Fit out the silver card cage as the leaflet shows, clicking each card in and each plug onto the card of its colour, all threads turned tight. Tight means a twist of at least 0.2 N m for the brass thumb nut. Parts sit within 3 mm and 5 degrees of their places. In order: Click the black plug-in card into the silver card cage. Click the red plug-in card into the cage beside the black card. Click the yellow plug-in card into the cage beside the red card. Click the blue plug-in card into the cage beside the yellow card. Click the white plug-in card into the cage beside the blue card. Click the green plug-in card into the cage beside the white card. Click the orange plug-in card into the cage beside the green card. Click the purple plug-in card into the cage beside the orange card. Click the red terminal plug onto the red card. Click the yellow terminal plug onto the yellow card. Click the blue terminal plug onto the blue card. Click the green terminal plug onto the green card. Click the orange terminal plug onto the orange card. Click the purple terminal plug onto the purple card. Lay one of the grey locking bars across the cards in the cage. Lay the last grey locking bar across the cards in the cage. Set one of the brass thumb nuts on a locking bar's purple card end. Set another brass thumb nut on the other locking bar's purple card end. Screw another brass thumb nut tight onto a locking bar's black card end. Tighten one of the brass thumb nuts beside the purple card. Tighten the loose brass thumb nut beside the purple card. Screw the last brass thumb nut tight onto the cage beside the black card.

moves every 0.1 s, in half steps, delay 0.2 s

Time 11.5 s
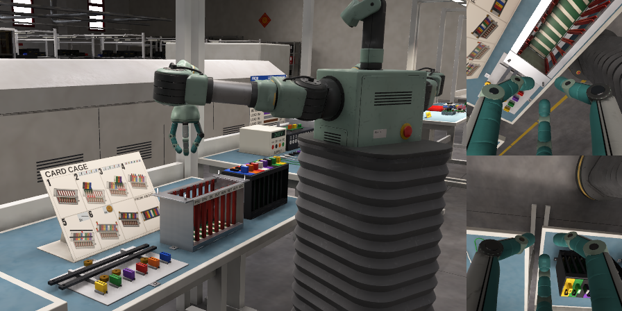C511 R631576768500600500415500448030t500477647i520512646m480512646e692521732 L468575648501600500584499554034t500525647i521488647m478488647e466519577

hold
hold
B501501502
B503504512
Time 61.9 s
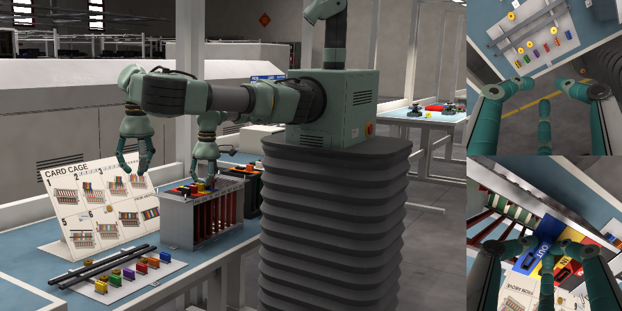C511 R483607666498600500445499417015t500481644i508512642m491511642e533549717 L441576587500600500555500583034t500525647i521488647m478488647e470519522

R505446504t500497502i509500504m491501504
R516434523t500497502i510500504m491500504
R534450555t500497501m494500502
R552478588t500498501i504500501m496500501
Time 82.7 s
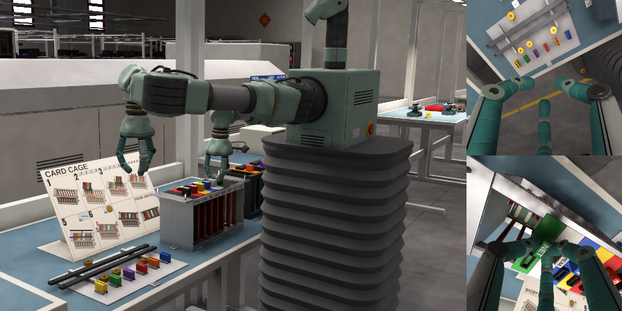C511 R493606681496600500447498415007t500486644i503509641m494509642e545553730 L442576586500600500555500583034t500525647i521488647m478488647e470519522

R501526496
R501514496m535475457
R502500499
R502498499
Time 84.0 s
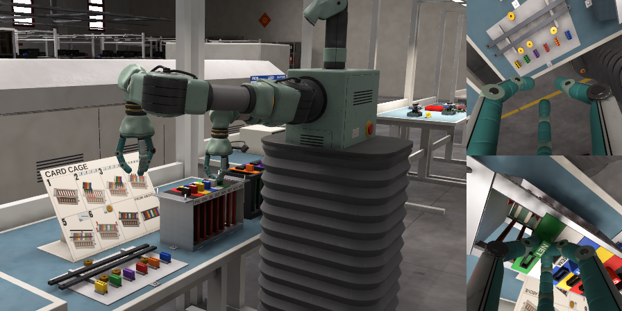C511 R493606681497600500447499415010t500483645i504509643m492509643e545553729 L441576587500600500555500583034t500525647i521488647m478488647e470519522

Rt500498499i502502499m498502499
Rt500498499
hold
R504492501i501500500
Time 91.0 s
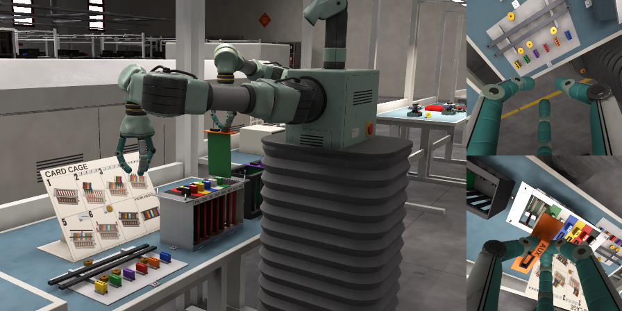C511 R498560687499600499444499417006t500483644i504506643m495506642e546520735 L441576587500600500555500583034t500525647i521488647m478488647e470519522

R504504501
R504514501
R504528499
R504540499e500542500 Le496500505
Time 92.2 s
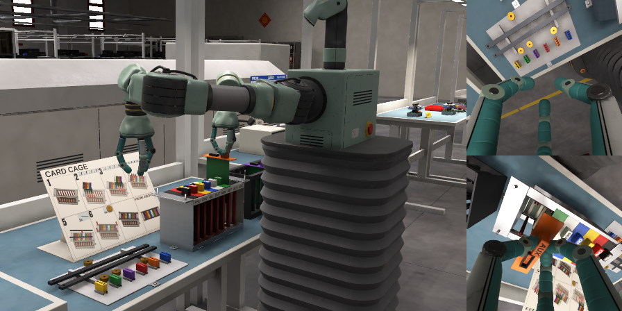C511 R498589687496600499444497417005t500483644i504506643m495507642e549543736 L442576587500600500555500583034t500525647i521488647m478488647e470519522

R505576505
R503558505
R503550503
R503544503
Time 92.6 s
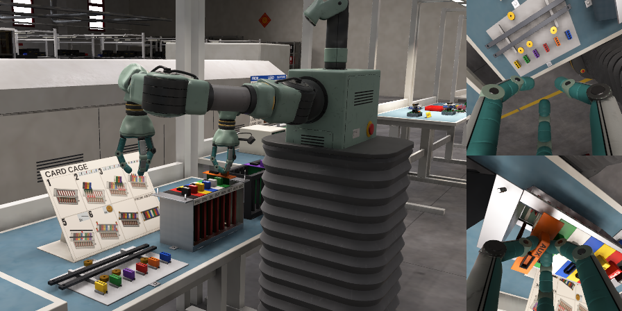C511 R498602688496600499444497417006t500483644i504506643m495507642e552552736 L441576587500600500555500583034t500525647i521488647m478488647e470519522

R504540501
R504530501m536475455
R502530499i463474451
R501530498
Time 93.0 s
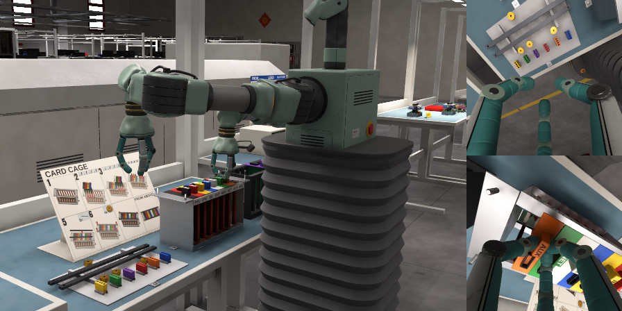C511 R498606688495600500444497417005t500484644i504506643m495507642e553555735 L442576586500600500555500583034t500525647i521488647m478488647e470519522

R501526496
R501514496499500498500
R502500499
R502498499
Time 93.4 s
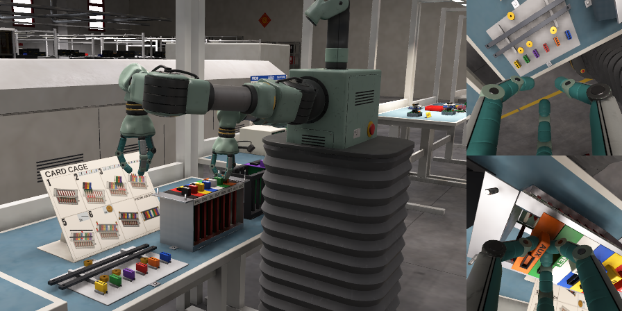C511 R498606688495600500444497417005t500483644i504506643m495506642e552554735 L442576587500600500555500583034t500525647i521488647m478488647e470519523

hold
hold
hold
hold
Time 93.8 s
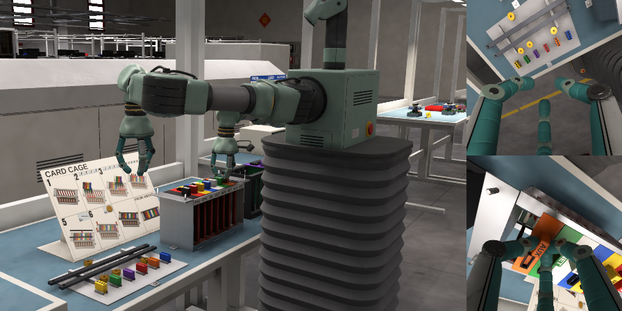C511 R498606688496600499444497417005t500483644i504506643m495507642e552554735 L441576587500600500555500583034t500525647i521488647m478488647e470520522

Rt500530480i468478466m530479469
Rt500511495i487491491m512492492
Rt500499500i501500500m500500501
Rt500498500i501501500m499501500
Rt500498500i502502500m498502500
Rt500498499i502502499m497502499
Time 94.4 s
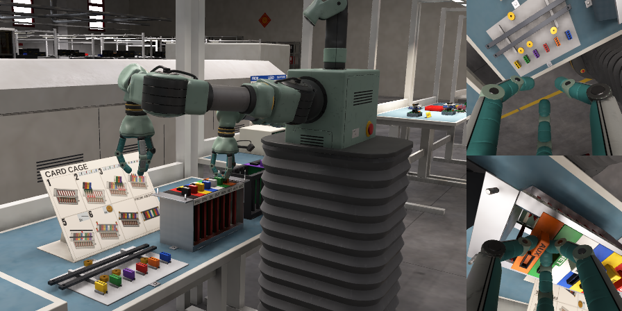C511 R498606687496600499444497417010t500480645i507507645m494507643e552554735 L441576587500600500555500583034t500525647i521488647m478488647e470519522

hold
Rt500499500m499501500
R504492501
R505462504
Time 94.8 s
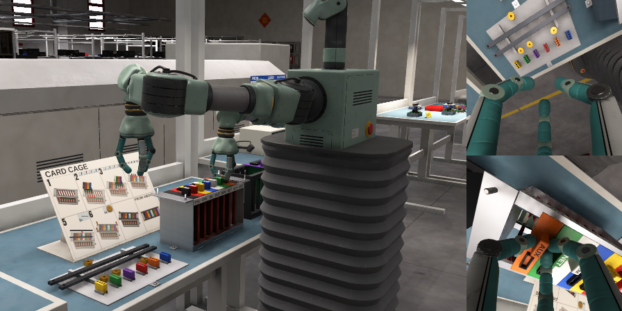C511 R498606687496600499444497417015t500478644i508509644m491509643e552554735 L441576587500600500555500583034t500525647i521488647m478488647e470519522

R509434513t500502500i501500500m499500500
R527440545t500501501i508503502m493502502
R547466578t500500501i510503502m491502502
R560490604501500498500t500498501i509502502m491502503
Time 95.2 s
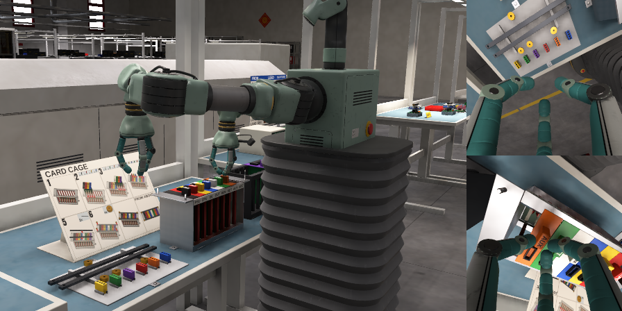C511 R499598690496600499444497417016t500479645i510509644m490509643e553549738 L441576587500600500555500583034t500525647i521488647m478488647e470519522

R564496612t500498501i506501501
R563498614501500498500i503500501m496501502
R564498612501500498500
R564498612i501500501
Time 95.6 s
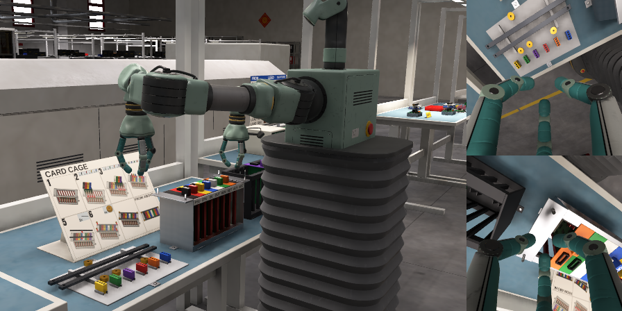C511 R511597713497600499444498417029t500477646i519511646m481511646e571546748 L441576587500600500555500583034t500525647i521488647m478488647e470519522

R564498612501500498500
R564498612
R564498612501502498500
R564498612
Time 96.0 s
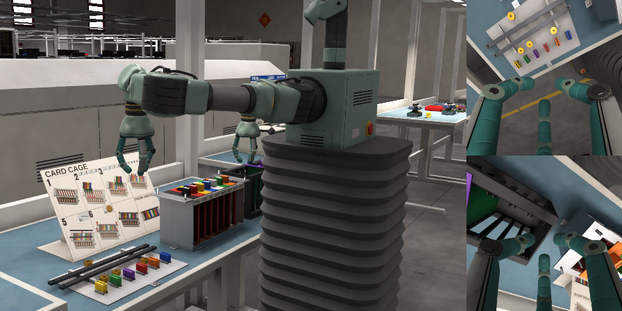C511 R523597733498600499444498417030t500477646i520512647m480512647e590542754 L441576587500600500555500583034t500525647i521488647m478488647e470520522

R562498611501500498500
R557504599501500498500
R547516582
R530536550
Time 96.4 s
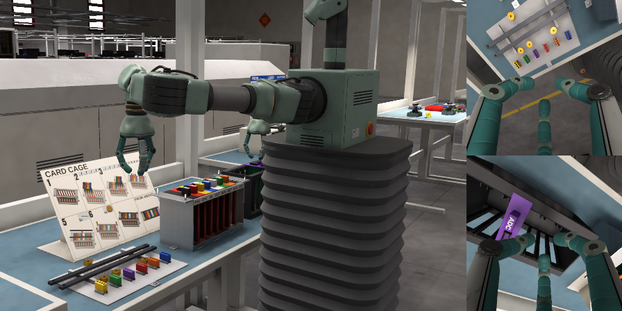C511 R533597751499600499444499417030t500477646i520512647m480512647e604539756 L441576587500600500555500583034t500525647i521488647m478488647e470520522

R513548520502500499500
R503538503
hold
hold
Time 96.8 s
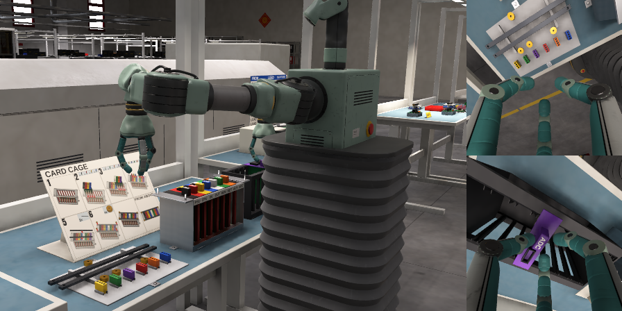C511 R536605758500600500443500418030t500477646i520512647m480512647e607542755 L441576587500600500555500583034t500525647i521488647m478488647e470520522

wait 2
R502498499
hold
R501498498
hold
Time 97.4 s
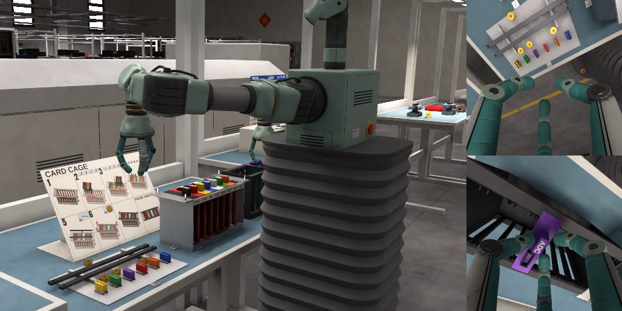C511 R536605758500600500443500418030t500477646i520512647m480512647e607542755 L441576587500600500555500583034t500525647i521488647m478488647e470520522

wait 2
R502498499t500504500i496498500m504498500 L502540501
Ri495497500m504497500 L503584503
Rt500504500m505497500 L503616503
Rt500499500i495497500m505497500 L501620504500502500500
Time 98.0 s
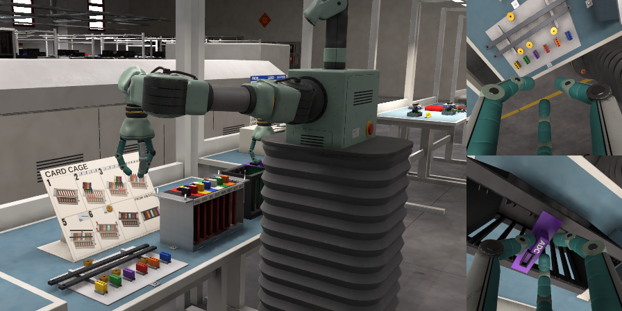C511 R536605758500600500443500418024t500480646i517510647m483510647e607542755 L442586587500600500555500583034t500525647i521488647m478488647e470522522

Ri495497500m505497500 L501620504
Ri495497500m505497500 L503618505
Rt500499500i495497499m505497499 L503618503
Ri495497499m505497499 L503618503
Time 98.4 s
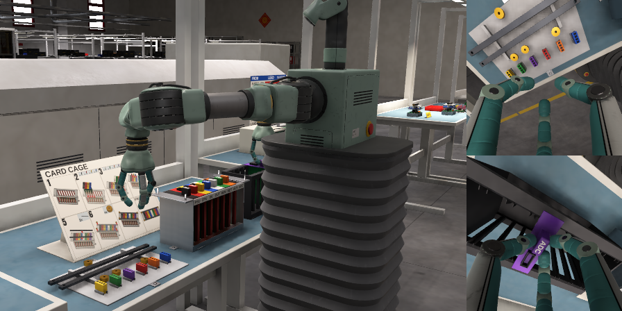C511 R536605757500600500443500418017t500478647i512507647m488507647e607542755 L441608588501600499556500583034t500525647i521488647m478488647e468530525

Ri495497500m505497500 L503618503501502502500
Ri500499500m505497500 L503614505e486548535
Ri501500500m505497500 L501604504e485542539
Rt500508497i489493494m510494494 L501588502e488538534
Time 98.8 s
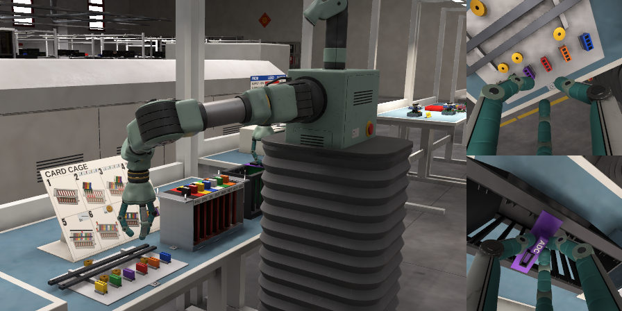C511 R536605757500600500443500418013t500477647i509506647m492505648e607542755 L441631589501600500557500582034t500525647i521488647m478488647e465539530

Rt500525487i469482475m529482474 L502554501e494528521
R502494499t500538474i458475452m540476450
R504468499t500541468i458475443m541475442 L502500499
R504438499499498502500t500540469m541475443
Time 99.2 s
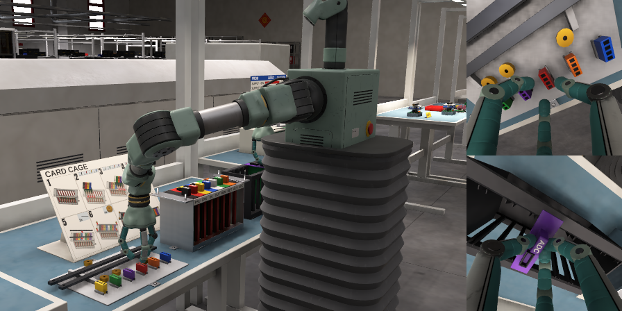C511 R536605757500600500443500418005t500480645i505504645m495504646e607542755 L441640590500600500557500582034t500525647i521488647m478488647e464544534

R504404501t500539470i459475444m541475444
R504384501
R502372501
R502370499
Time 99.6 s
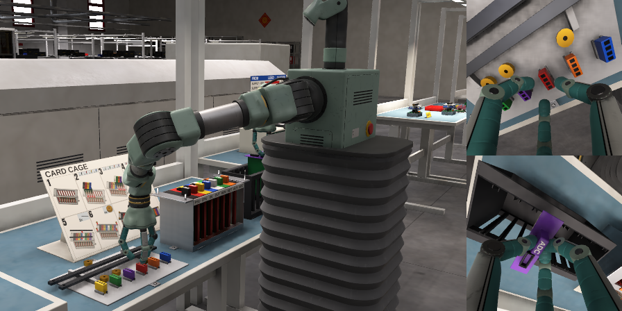C511 R536591758499600500444499417005t500481645i505504645m496504645e608535756 L442640590500600500557500582034t500525647i521488647m478488647e464544534

R502370499
R501372496
R497382489
R489398474
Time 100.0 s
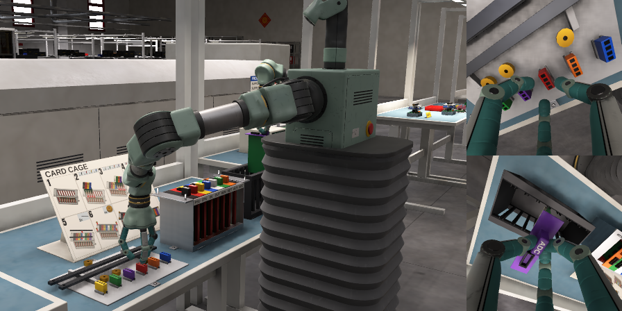C511 R536567758499600499444499417005t500481645i505504645m496504645e606524756 L442640590500600500557500582034t500525647i521488647m478488647e464544534

R475428447
R462458423 L501498498
R451480401
R444490391
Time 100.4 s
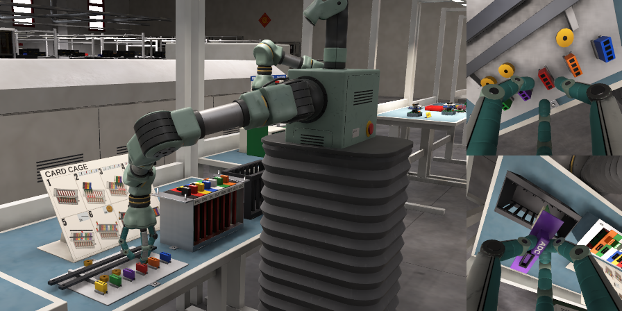C511 R531553747499600500444499417005t500481645i505504645m496504645e600516756 L442640590500600500557500582034t500525647i521488647m478488647e464544534

R442496388
R443498386
R445498387
R445498387
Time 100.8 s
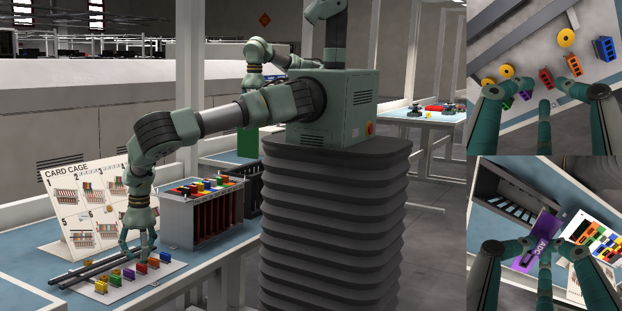C511 R521552729499600500444500417005t500481645i505504645m496504645e584516753 L441641589500600500557500582034t500525647i521488647m478488647e464544534

R444498389
R444498389
R447500394
R453508403e414502451
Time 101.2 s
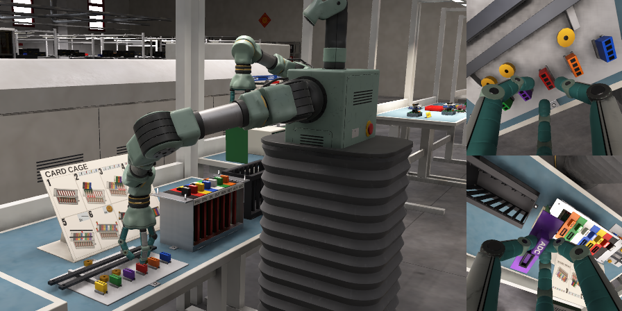C511 R510552709500600500444500417005t500481645i505504645m496504645e565517747 L441640589500600500557500582034t500525647i521488647m478488647e464544534

R469530435
R485548467
R498542491
hold
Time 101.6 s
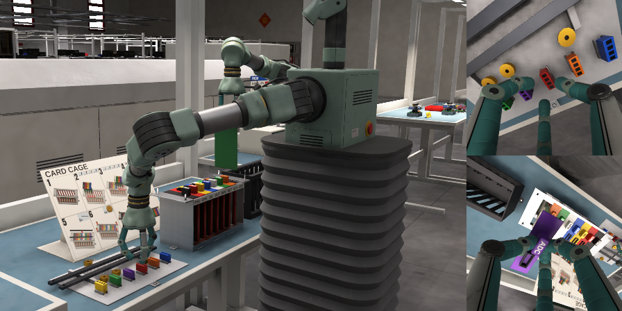C511 R503557695500600500444500417005t500481645i505504645m496504645e553519740 L441641589500600500557500582034t500525647i521488647m478488647e464544534

R504502501
hold
hold
R501502498498502501500 L502506499
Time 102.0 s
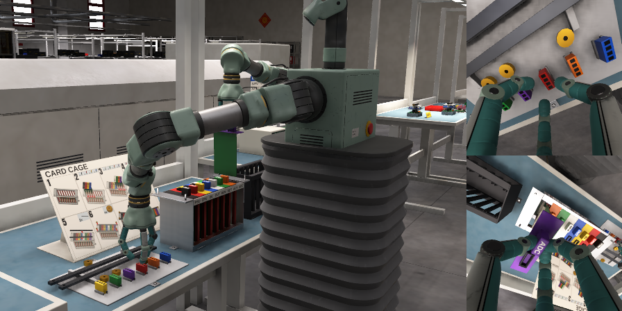C511 R503560695499600500444499417005t500481645i505504645m496504645e553522740 L441640589500600500557500582034t500525647i521488647m478488647e464544534

R500508500497502503500 L504514501
R501508502497502503500 L504524501
R503504503 L504528501
R504512501 L504526499
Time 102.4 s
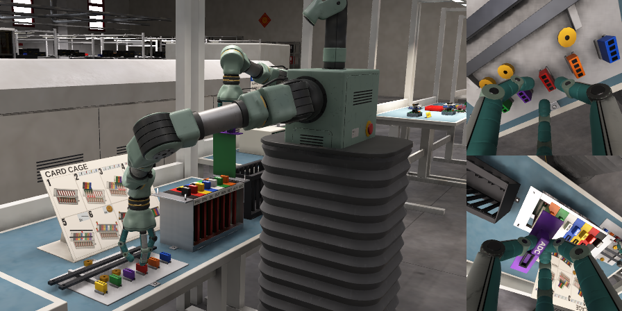C511 R502562694498600498443498418005t500481645i505504645m496504645e553524741 L441643589500600500557500582034t500525647i521488647m478488647e464545534

R502528499 L502522501500500500500
R502540499 L502514499
R502546501 L502508501
R504560501
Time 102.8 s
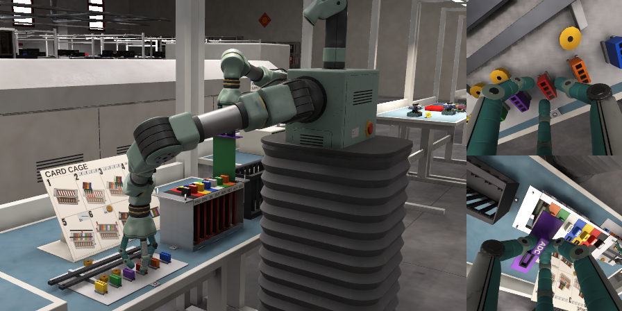C511 R502566694498600498443497418005t500481645i505504645m496504645e553527741 L441648589500600500557500582034t500525647i521488647m478488647e464548536

R504578501
R504596501t500538471
R504606501
R504608501
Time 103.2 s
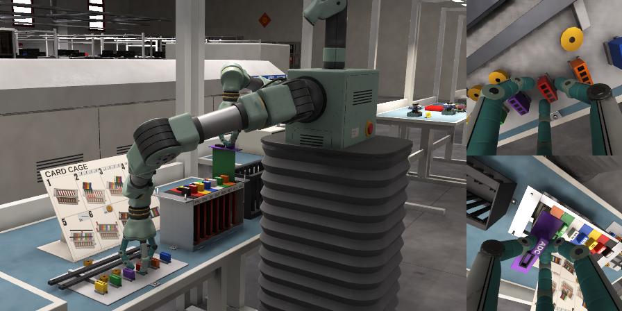C511 R502580695498600498443497418005t500481645i505504645m496504645e555537741 L441649589500600500557500582034t500525647i521488647m478488647e464548536

R504604501i459475445
R503594503
R503576505
R503560505
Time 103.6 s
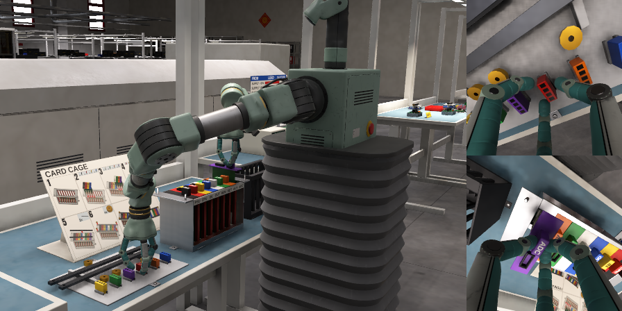C511 R502599695498600498443497418005t500482644i505504645m496504645e557549740 L442649589500600500557500582034t500525647i521488647m478488647e464548536

R503550503 L502498501
R506544502
R506538502
R504536499
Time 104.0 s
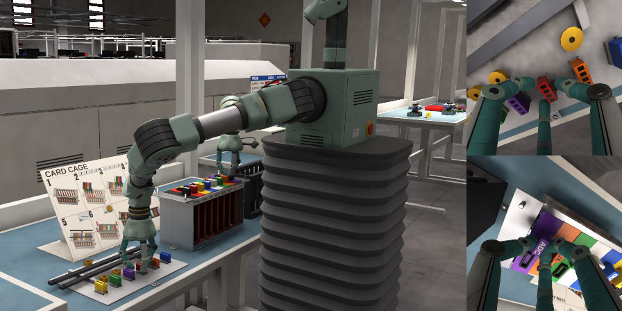C511 R502605695497600498443497418004t500482644i505505645m496504645e559554739 L442649589500600500557500582034t500525647i521488647m478488647e464548537

R502536499
R501536496
R501532496
R503518497i459475446
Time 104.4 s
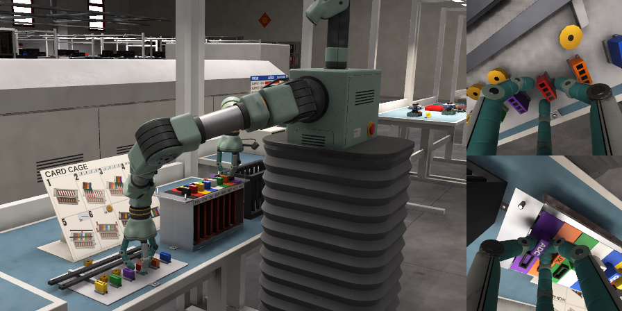C511 R502606695497600499443497418004t500481644i504504644m496504645e558554739 L442649589500600500557500582034t500525647i521488647m478488647e464548537

R505506497
R505504497
R505504497
hold
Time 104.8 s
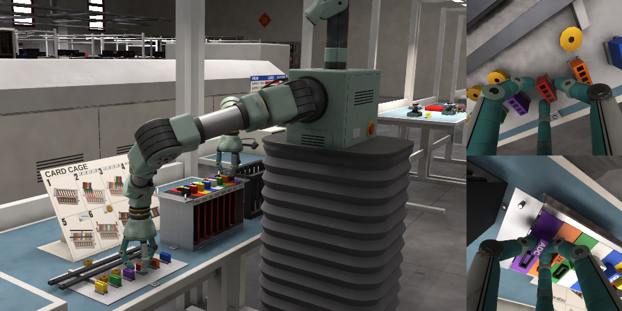C511 R502606695498600498443497418004t500481644i504504645m496504645e558554739 L441649589500600500557500582034t500525647i521488647m478488647e464548537

hold
hold
hold
L501496502
hold
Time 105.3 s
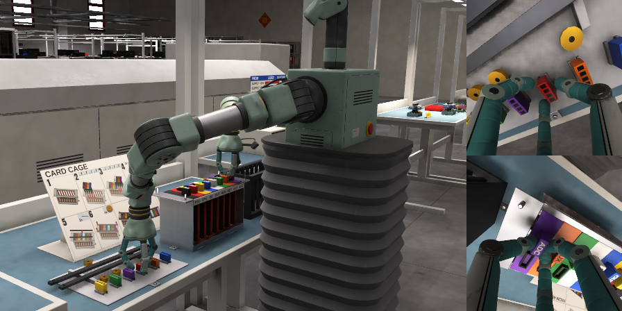C511 R502606695497600498443497418004t500481644i504504644m496504645e558554739 L442649589500600500557500582034t500525647i521488647m478488647e464548536

hold
R506504500
R508504502498498499500
R508512502498496499500
R508518502500492500500
R507524504500492500500
R507530504
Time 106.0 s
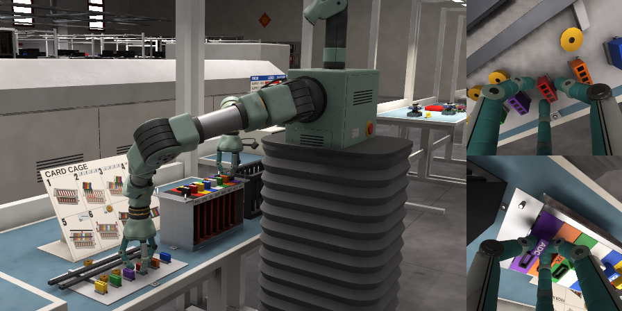C511 R502606695497600498444496417004t500481644i504504644m496504645e559554740 L441649589500600500557500582034t500525647i521488647m478488647e464548536

R506530502499508498500
R504530499499518496500
R504536499499516496500
R504540499499506496500
